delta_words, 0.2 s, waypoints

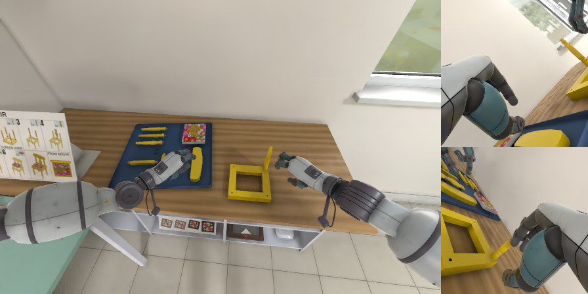R 247 566 412, -12 83 55, -60 -50 63, 46, tips 22 25 153, 30 91 154, 5 91 154. L -127 581 477, 43 61 67, -53 77 -36, 12, tips 21 -35 153, 23 -81 155, 8 -54 93. Base. Head 6 46. Camera 686, 0 72 69, 100 0 0

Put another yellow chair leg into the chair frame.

R down 1 tipaway 0 open 1t500500500m500500500 L left 47 down 4 away 28 tipnear 10 ccw 5 tipright 5 open 1t500500500i500499501m500500500 B500500500
